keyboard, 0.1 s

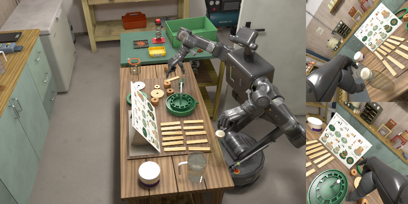R 104 1016 1423, 4 100 -8, -95 1 -33, 70, tips 15 -11 123, 15 104 124, 6 43 74, -10 40 66, -22 39 60. L 324 1001 939, -18 97 -13, 98 18 -2, 33, tips 15 -13 125, 16 -78 125, 6 -44 74, -10 -40 66, -21 -39 60. Base. Camera 1286, -2 66 75, 100 4 0

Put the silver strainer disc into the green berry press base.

R> a12 f9 w10 k1 L> a4 f1 w8 k1 e3 j1 x12 thumb 0 -2 0 index 0 -2 0
